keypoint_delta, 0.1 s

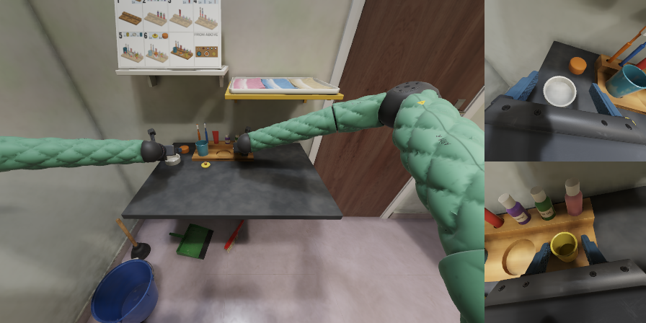R 5 469 784, -8 62 78, 100 0 9, 60. L -374 431 712, -8 50 86, 100 0 9, 99. Base. Head 0 34. Camera 513, 0 57 82, 100 0 0

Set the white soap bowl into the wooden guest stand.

R501489489 L500500500 B500500500
